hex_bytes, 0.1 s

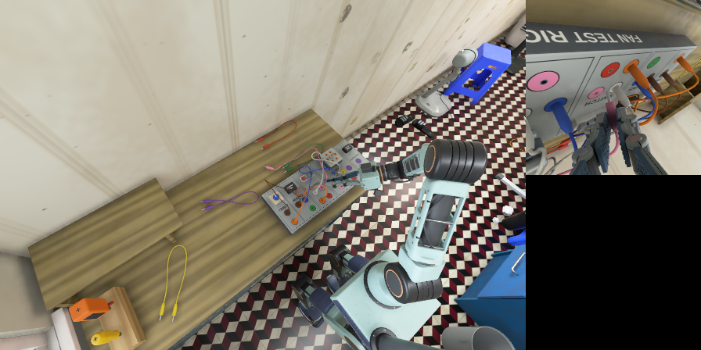R 307 862 429, -88 48 2, -21 -34 -92, 11. Base. Camera 952, 4 88 47, 100 -4 0

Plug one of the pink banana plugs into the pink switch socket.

7F480C7F886480775FFFF800800800
